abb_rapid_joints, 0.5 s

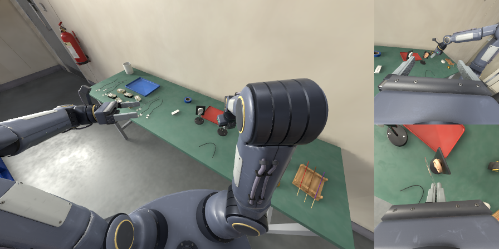R joints -57 30 -79 115 8 36 161, 429 -313 135, 24 -17 -96, -8 -98 15, 2. L joints 4 18 -10 101 67 88 79, 440 111 338, 5 -100 -7, -93 -7 35, 110. Torso joints 515. Camera 48 -15 675, 63 -13 -77, -20 -98 0
T_ROB_R: MoveAbsJ [-57.1,30.0,-78.7,115.1,8.2,35.7,161.5], vmax, fine, tool0;
T_ROB_R: g_MoveTo 2.0;
T_ROB_L: MoveAbsJ [3.9,17.5,-9.6,101.0,66.9,88.2,79.4], vmax, fine, tool0;
T_ROB_L: g_MoveTo 110.0;
Set_torso [515.4];

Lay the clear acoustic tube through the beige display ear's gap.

T_ROB_R: MoveAbsJ [-53.0,32.6,-79.1,113.2,13.9,36.2,155.7], vmax, fine, tool0;
T_ROB_R: g_MoveTo 0.3;
